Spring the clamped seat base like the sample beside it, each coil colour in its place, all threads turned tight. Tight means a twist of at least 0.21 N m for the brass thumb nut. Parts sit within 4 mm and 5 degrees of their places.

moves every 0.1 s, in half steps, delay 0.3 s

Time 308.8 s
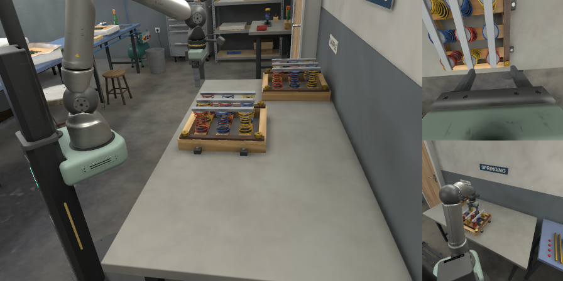C529 R483595536499600501484501401080e403502513

done
